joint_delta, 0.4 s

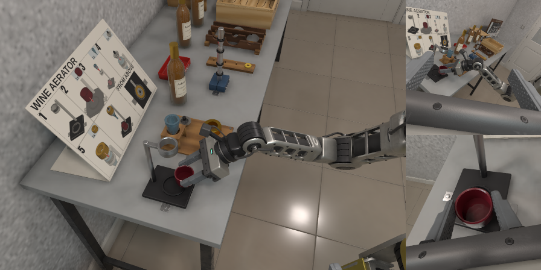R joints 8 27 -2 109 -151 60 1, 541 -283 67, 80 15 -58, 18 -98 0, 52. L joints 37 51 -9 131 -70 52 -6, 370 95 395, 27 -96 -7, -94 -28 19, 110. Torso joints 412. Base. Camera 452 206 785, 5 -66 -75, -100 -6 -1

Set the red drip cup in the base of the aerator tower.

R549479470419489467483497
